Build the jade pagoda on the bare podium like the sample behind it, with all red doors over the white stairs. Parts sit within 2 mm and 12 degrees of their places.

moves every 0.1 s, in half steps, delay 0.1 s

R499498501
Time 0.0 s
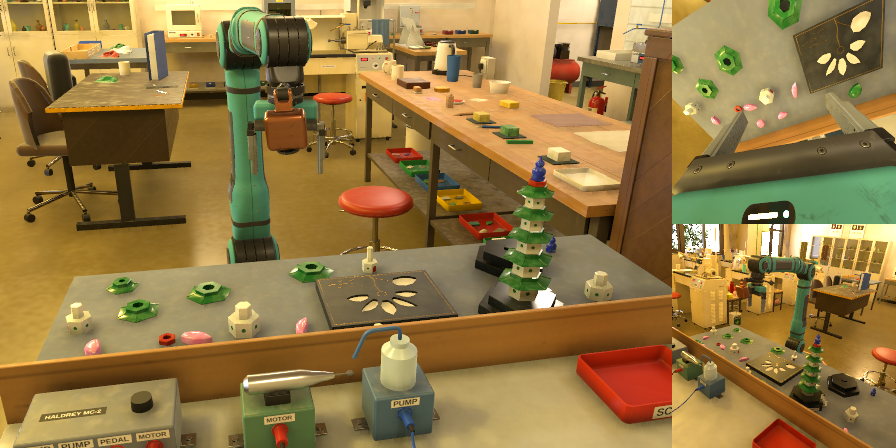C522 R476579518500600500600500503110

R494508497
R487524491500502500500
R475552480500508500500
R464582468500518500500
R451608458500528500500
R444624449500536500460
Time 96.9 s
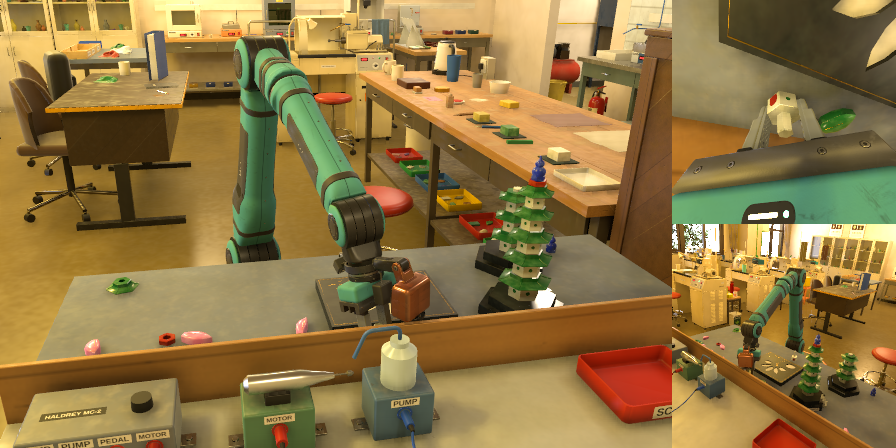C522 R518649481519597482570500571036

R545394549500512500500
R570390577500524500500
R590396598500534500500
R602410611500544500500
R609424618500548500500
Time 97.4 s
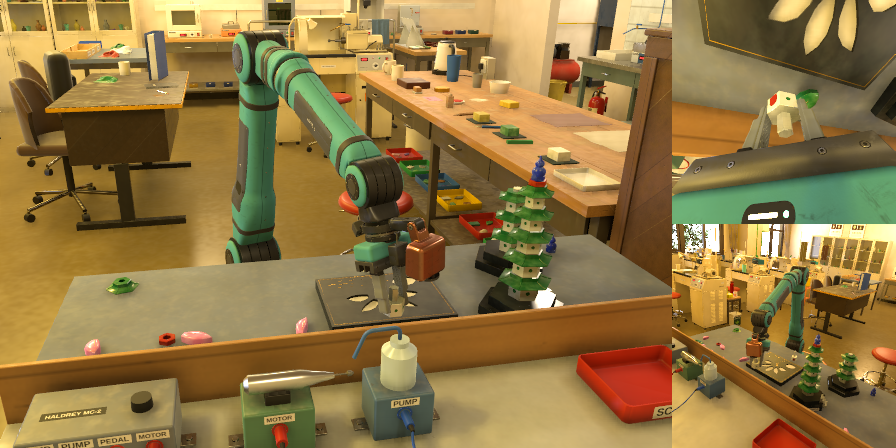C522 R529631493516597479579500562036

R611432622500550500500
R612438623500550500500
R614438625500550500500
R614438625501550499500
R615438626501552499500
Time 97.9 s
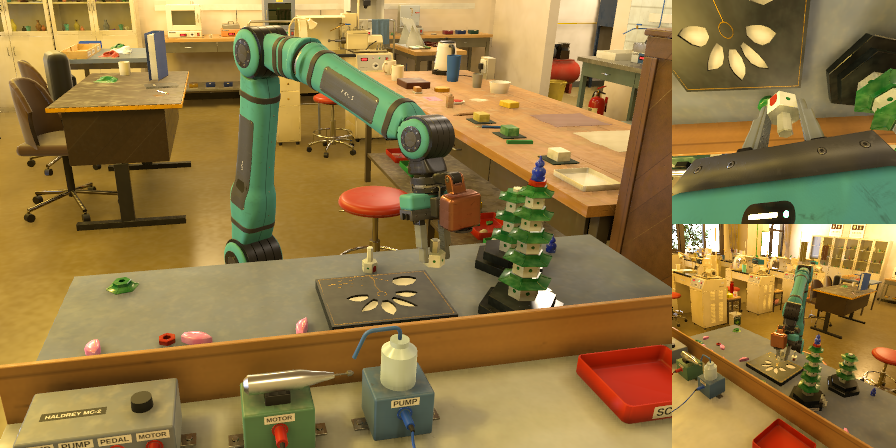C522 R551618516508597475594501533036

R615440626501552499500
R615438626500552500500
R614440628500552500500
R614440628500550500500
R614440628500550500500
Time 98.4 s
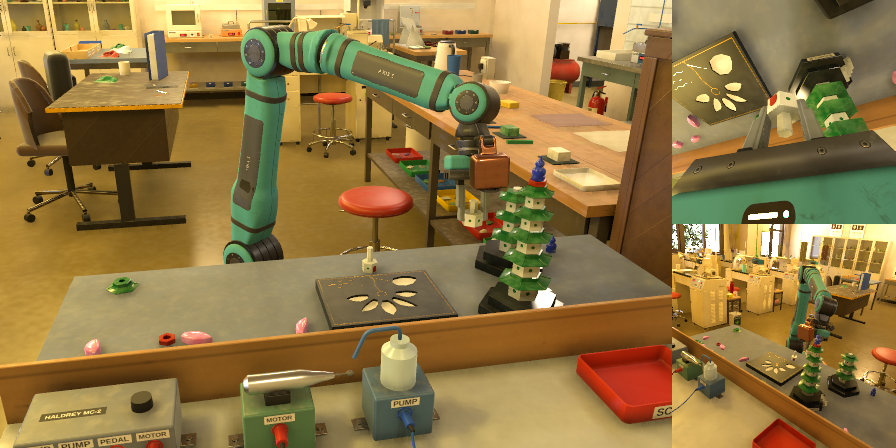C522 R573607540499597474600501499036

R614444625501546499500
R611452622501542499500
R599464611501532499500
R584478595500522500500
R561494569
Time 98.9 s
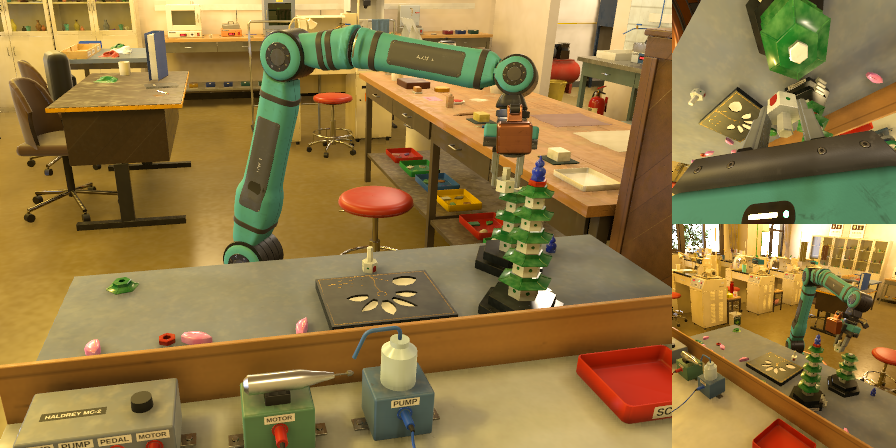C522 R594598562492597475596500471036

R540506545
R522510526
hold
hold
hold
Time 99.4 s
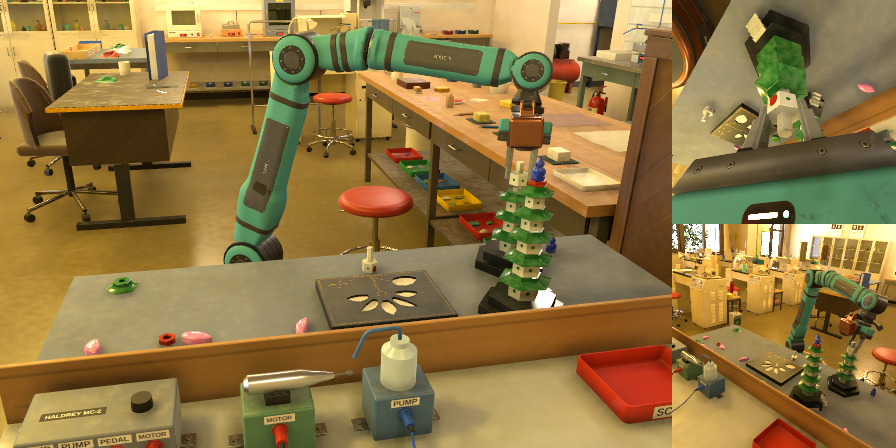C522 R601599570491597475595501468036

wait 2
R499498501
R499502501499502499500
R499506501
R499510501
R499512501
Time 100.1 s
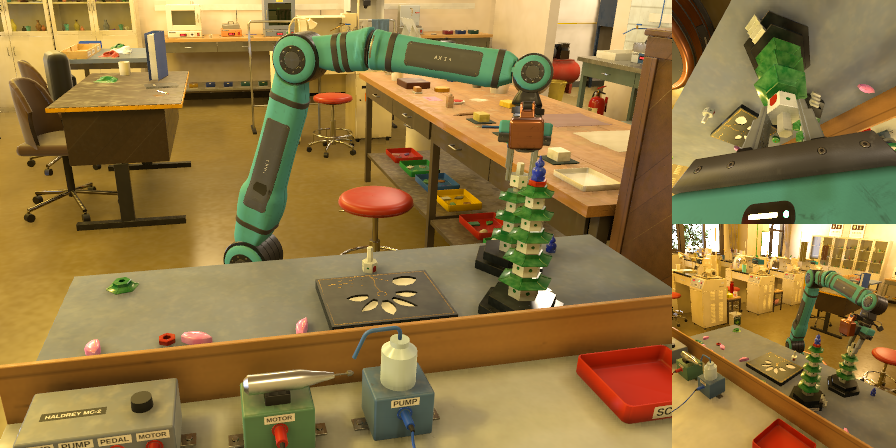C522 R601600570491596475595500467036

R499512501
R499510501
R497508503
hold
hold
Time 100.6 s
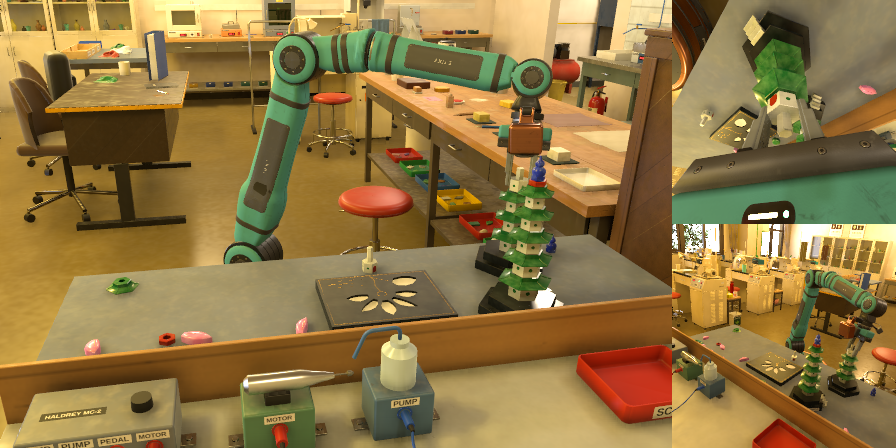C522 R601603570491596475594500467036

R499498501500500500513
hold
hold
R497498500
hold
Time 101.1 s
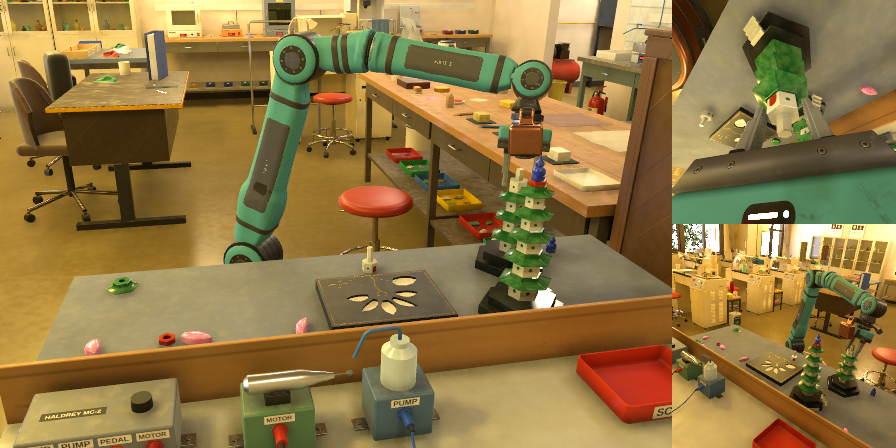C522 R601604570491596475594500467049

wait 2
R497476503
R497452503500500500503
R496422502500500500503
R491406498
R465416485
